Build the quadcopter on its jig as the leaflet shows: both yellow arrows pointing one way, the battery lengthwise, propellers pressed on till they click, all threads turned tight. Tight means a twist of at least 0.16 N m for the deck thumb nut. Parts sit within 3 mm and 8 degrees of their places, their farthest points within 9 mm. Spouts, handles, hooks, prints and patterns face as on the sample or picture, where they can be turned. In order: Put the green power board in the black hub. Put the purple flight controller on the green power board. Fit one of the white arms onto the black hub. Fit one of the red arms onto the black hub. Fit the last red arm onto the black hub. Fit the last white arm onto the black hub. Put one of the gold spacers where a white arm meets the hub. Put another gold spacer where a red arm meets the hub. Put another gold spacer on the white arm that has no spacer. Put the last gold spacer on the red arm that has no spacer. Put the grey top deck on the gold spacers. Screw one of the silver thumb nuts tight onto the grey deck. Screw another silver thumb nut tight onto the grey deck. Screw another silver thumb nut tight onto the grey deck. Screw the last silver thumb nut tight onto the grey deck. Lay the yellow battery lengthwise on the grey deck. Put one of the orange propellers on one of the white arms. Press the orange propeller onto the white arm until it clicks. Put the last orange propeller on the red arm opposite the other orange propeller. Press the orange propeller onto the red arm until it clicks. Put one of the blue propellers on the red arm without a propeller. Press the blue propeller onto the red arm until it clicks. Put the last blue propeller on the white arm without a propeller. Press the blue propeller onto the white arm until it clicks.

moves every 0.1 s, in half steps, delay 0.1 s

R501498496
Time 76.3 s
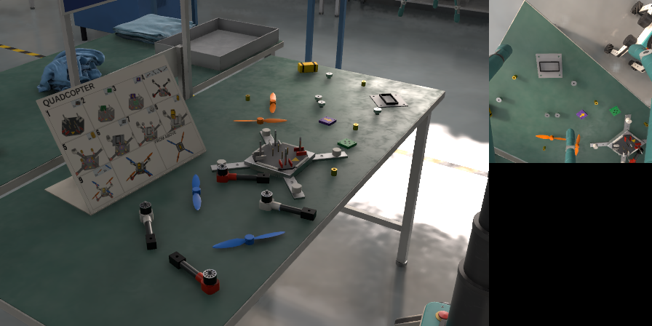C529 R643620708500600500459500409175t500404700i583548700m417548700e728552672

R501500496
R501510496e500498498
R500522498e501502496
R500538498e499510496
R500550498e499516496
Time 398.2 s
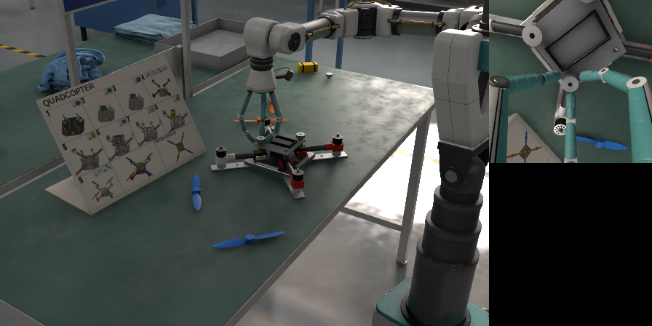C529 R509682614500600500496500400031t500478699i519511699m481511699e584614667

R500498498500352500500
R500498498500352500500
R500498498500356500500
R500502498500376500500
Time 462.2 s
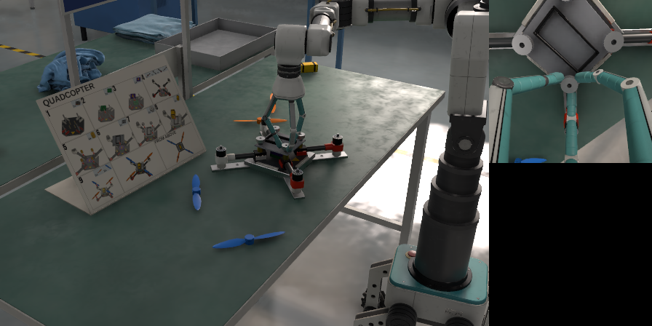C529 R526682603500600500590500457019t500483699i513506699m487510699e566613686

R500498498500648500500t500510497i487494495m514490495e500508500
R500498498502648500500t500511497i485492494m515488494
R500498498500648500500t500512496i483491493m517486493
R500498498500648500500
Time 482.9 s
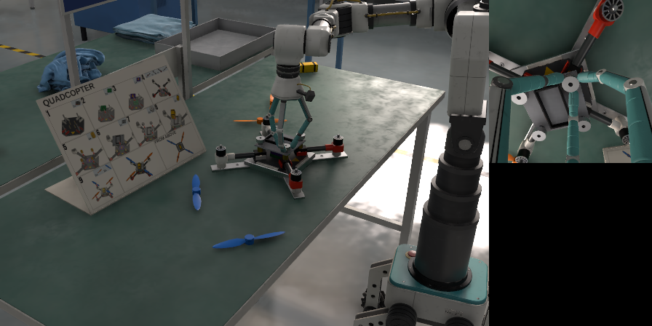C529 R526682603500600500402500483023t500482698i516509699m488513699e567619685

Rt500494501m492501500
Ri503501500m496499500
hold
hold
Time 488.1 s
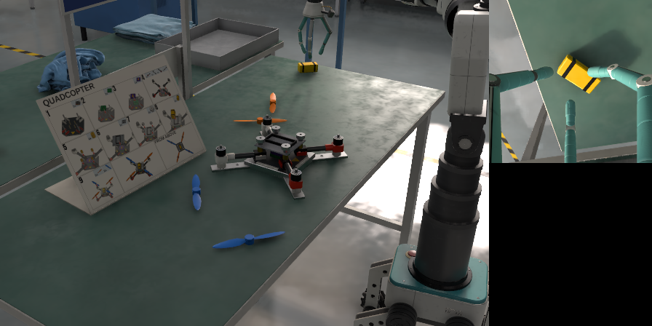C529 R563685806500600501403500475057t500465699i530518699m470517699e647615764

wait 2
R502500492500506502500
R502508490498512502500
R502522490498514500500
R502536492500514500500
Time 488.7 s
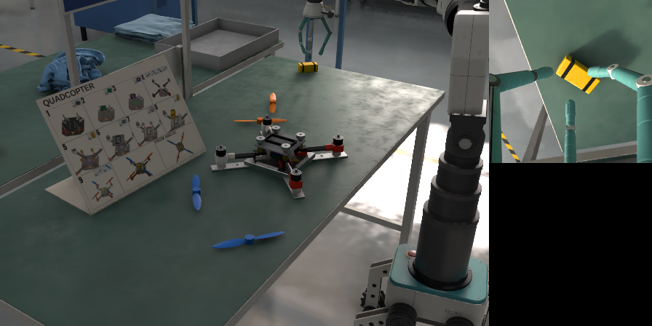C529 R563686806500600500403500477057t500465699i530518699m470517699e647615764

R499544494
R501544494
R503536496
R503528496
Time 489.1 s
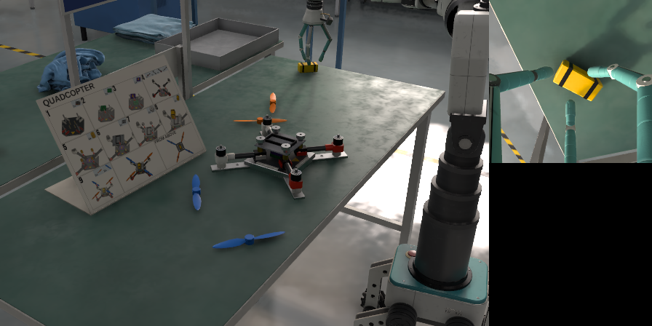C529 R563693805500600500401500483057t500465699i530518699m470517699e647618764

R501518496
R501508496
hold
hold
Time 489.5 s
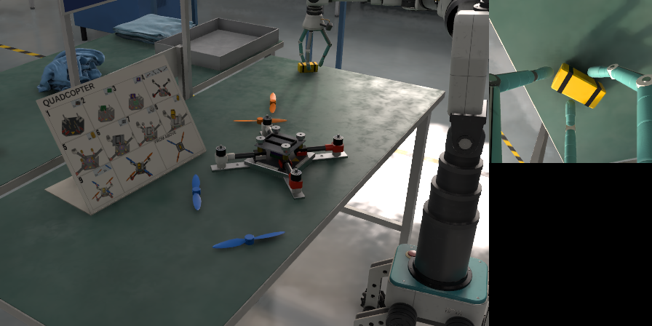C529 R563697805500600500401500483057t500465699i530518699m470517699e647619764

hold
Rt500505500i496497500m504498500
hold
Rt500505500i496498500m504498500
Rt500505500i496498500m504498500
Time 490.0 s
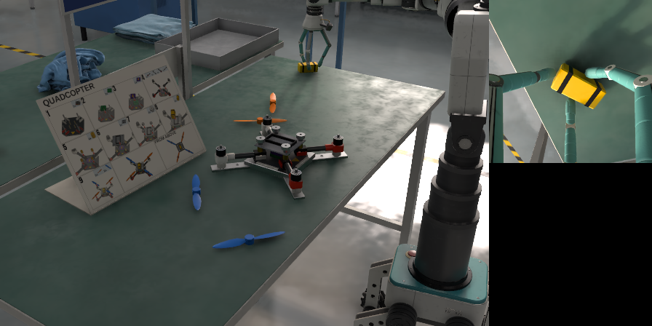C529 R563697805500600500401500483048t500470699i527515699m473516699e647619764

Rt500505500i496498500m504498500
Rt500505500i496498500m503498500
Rt500505500i496498500m503498500
Rt500499500i500499500m504497500
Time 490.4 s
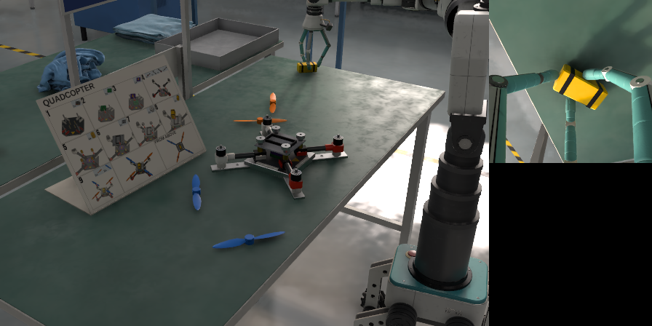C529 R563697805500600500401500483040t500475700i523514700m477514699e647619764

Rt500504499i495497499m505497499
Rt500511497i487492496m512493496
Rt500513496i484492495m514492495
Ri485492495
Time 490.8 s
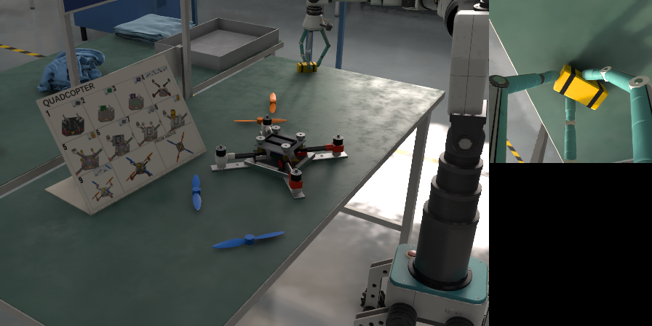C529 R563697805500600500401500483036t500477699i522512699m479513699e647619764

hold
hold
R502490498
R502478498e494490501
R501448496i484491495m515492495e496480501
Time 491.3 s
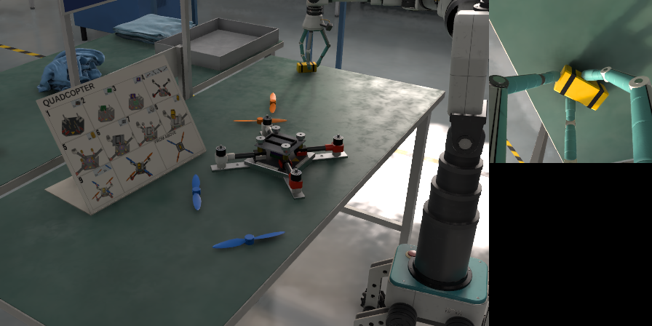C529 R563697805500600500401500483035t500478699i522513699m479513699e647619764

R499418494
R498390479500502500500t500511497m516492495
R494380458500504500500t500512497i481489494m518490494
R486386420500508500500t500514496i479488493m520489493
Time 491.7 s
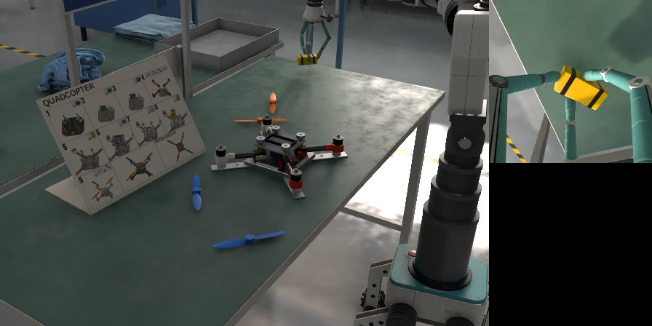C529 R563687804500600500401500484035t500478699i522513699m479513699e648615764

R479404383500514500500
R474434356498516500500e504486501
R471462341498518500500m521489493e498494500
R470484337498518500500e484496499
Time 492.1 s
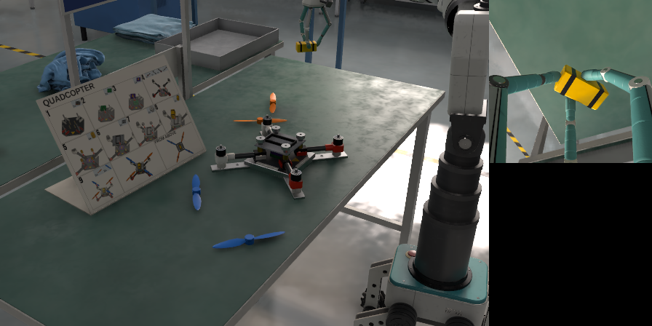C529 R560671789499600501401500490035t500478698i521512699m479513699e649611765

R469494334498518500500
R469496334498518500500
R471496335498520500500
R471496335500520500500
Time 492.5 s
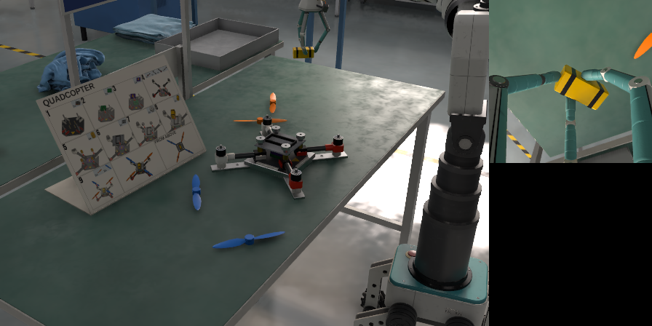C529 R555669762500600500400500500035t500478698i521512699m479513699e646611764

R471496335500520500500i478489492e438506485
R469496334498518500500e428502481
R469496334498518500500e423502478
R469498334498518500500e416504473
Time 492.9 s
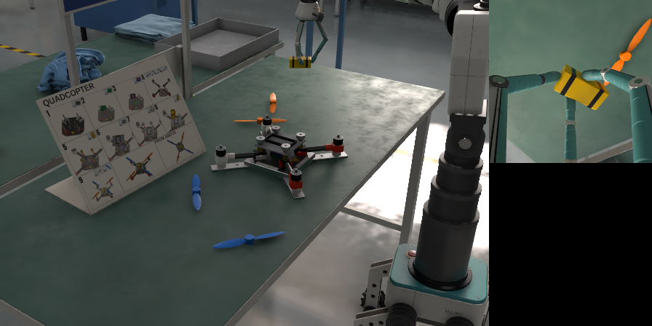C529 R550669735500600501401500511035t500478698i521513699m479513699e636612762

R471498335498520502500
R471496335500520502500
R471496335500520502500
R469496334500518500500
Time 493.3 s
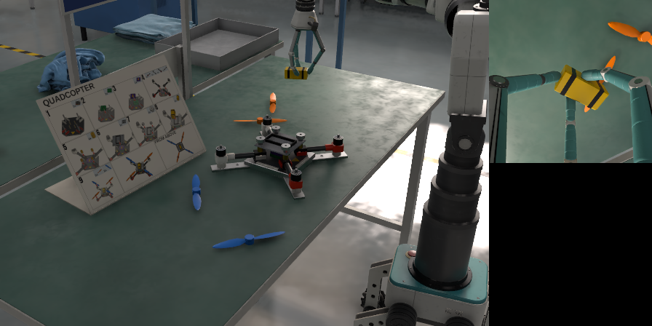C529 R545669708500600500403500522035t500478698i521513699m479513699e620613756

R468498336498518500500e394500431
R470498337498518500500m522490492e397498426
R470496337498518502500e400496418
R471496335500518502500
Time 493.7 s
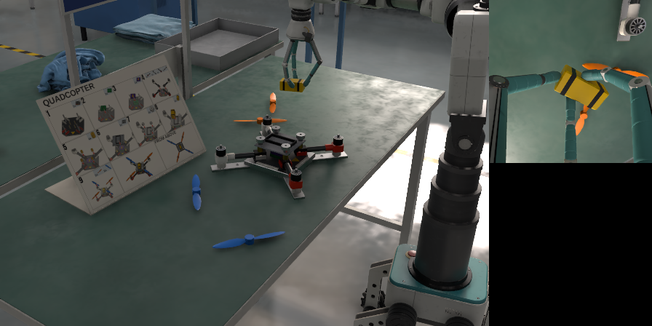C529 R539669681500600500405500532035t500478698i521513699m479513699e602613745

R471496335500520502500
R471498335500520500500
R471498335500520500500
R469496334500518502500
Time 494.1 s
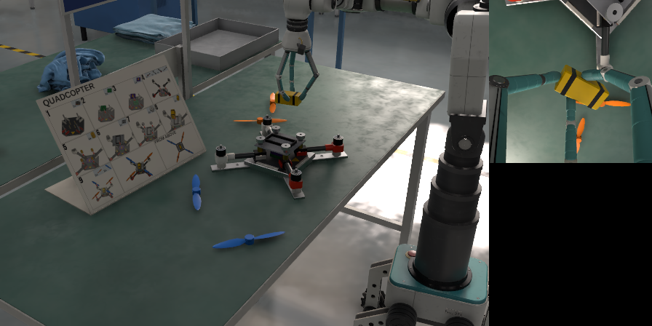C529 R534669654500600500410500543035t500478698i521513699m479513699e585612728

R470498337500518502500
R472504349498516502500e443494380
R476512367498514502500t500513497i477490492
R483516405500510502500
